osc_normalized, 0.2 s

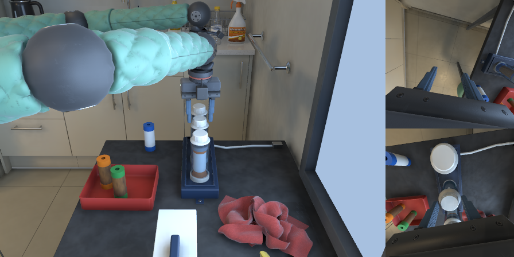R 847 194 970, 0 0 -100, 100 2 0, 54. L 879 543 1001, 0 0 -100, -10 -100 0, 60. Camera 743 -679 1416, 8 87 -48, 100 -9 0

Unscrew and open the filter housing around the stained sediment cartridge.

[0.004, 0.051, 0.113, 0.000, 0.000, 0.000, 0.02, 0.000, 0.000, 0.000, 0.000, 0.000, 0.000, -0.08]
